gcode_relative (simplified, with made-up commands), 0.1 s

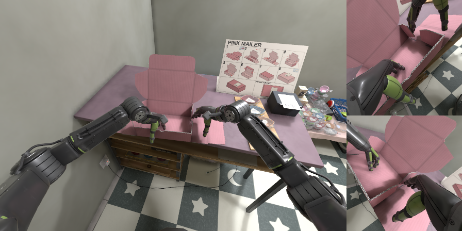R 550 -95 841, 1 23 -97, 92 38 10, 94, tips 15 -8 124, 21 102 126, 4 102 126, -13 102 122, -27 101 104. L 505 95 822, -14 -1 -99, -91 39 13, 94, tips 15 3 125, 21 -98 127, 3 -113 121, -13 -101 122, -28 -101 104. Base. Head 3 46. Camera 71 3 1369, 71 4 -70, 5 -100 0

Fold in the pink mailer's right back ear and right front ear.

T1 G91 G1 X3.0 Y7.0 Z0.3 A0.0 B0.0 C0.0 S94.3
T2 G91 G1 X0.4 Y-0.2 Z-0.2 A0.0 B0.0 C0.0 S63.2
T2 M100 (thumb) 0.0 -4.9 0.1
T2 M100 (index) 0.0 6.0 -0.5
T2 M100 (middle) 0.0 1.6 0.0
T2 M100 (ring) 0.0 3.7 0.1
T2 M100 (little) 0.5 2.7 1.6
